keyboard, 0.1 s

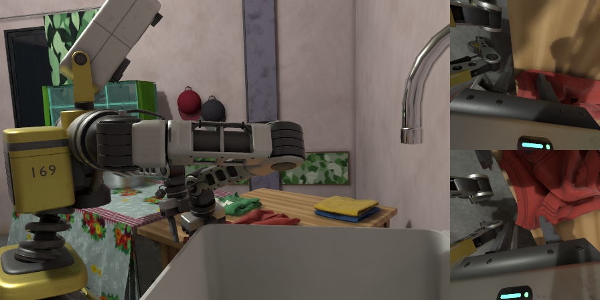R -70 389 963, 0 96 27, 81 -16 56, 57. L -139 385 1064, 14 98 -11, 82 -5 57, 51. Base. Camera 400, -1 12 99, 100 5 0

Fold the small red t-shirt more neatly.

R> a1 x5 L> a1 s1 x3
